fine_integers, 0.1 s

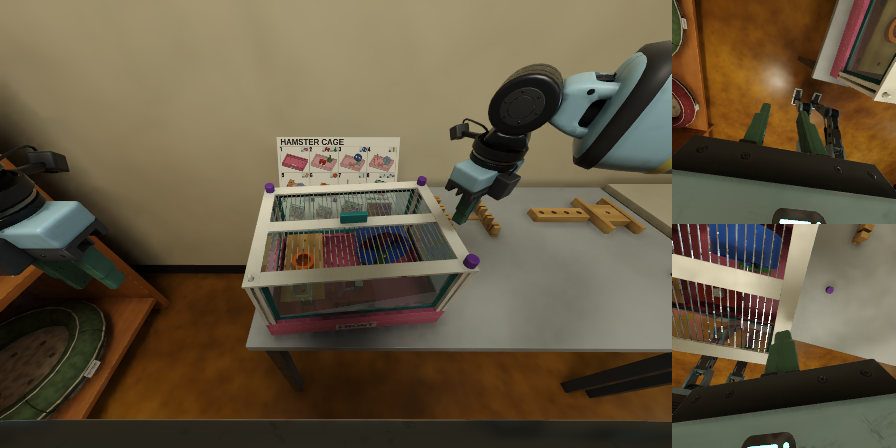R 494 -243 1057, 1 0 -100, 50 -87 1, 0. L 341 333 1083, 0 0 -100, 0 -100 0, 38. Base. Head 0 45. Camera 175 0 1356, 71 0 -71, 0 -100 0
49391,-24302,105688,30296,8048,140,0,34051,33267,108309,31397,-37,-17,3761,0,0,0,6,7872

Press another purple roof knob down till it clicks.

44641,-24725,105483,30342,8052,19,0,34081,33257,108319,31423,-42,-28,3761,10,-12,1,-14,7872
